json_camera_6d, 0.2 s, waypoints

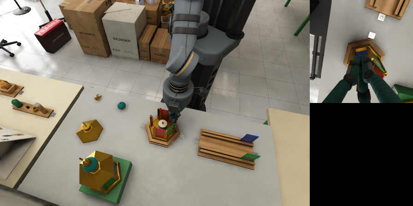R 81 56 684, 3 56 83, 70 58 -42, 7. Base. Camera 718, -2 -56 -83
{"arm": {"position": [0.081, 0.056, 0.684], "rotation": [0.713, -0.591, 0.377, 0.701, 0.578, -0.418], "gripper": 0.007}, "base": [0.000, 0.000, 0.000]}

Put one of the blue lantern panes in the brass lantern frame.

{"arm": {"position": [0.081, 0.063, 0.696], "rotation": [0.713, -0.589, 0.380, 0.700, 0.577, -0.421], "gripper": 0.000}, "base": [0.000, 0.000, 0.000]}
